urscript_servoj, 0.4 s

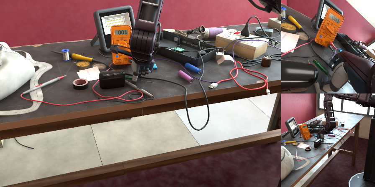R joints -56 119 -2 114 -119 64 2, 299 -471 1, 14 -7 -99, -49 -87 -1, 18, tips 14 18 90, 14 61 91, 5 36 63, -8 33 56, -18 33 50. Torso joints 600. Camera 561 382 487, -27 -81 -52, -95 30 2
servoj([-0.9804, 2.0763, -0.0315, 1.9864, -2.0779, 1.1096, 0.0273])
rq_move(198)
set_thumb([0.014, 0.018, 0.090])
set_index([0.014, 0.061, 0.091])
set_middle([0.005, 0.036, 0.063])
set_ring([-0.008, 0.033, 0.056])
set_little([-0.018, 0.033, 0.050])
set_torso([0.600])

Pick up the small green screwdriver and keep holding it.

servoj([-1.0276, 2.1255, 0.0005, 1.9899, -2.0565, 1.1640, 0.0611])
rq_move(215)
set_thumb([0.014, 0.022, 0.090])
set_index([0.013, 0.060, 0.091])
set_middle([0.005, 0.036, 0.062])
set_ring([-0.008, 0.033, 0.055])
set_little([-0.017, 0.033, 0.050])
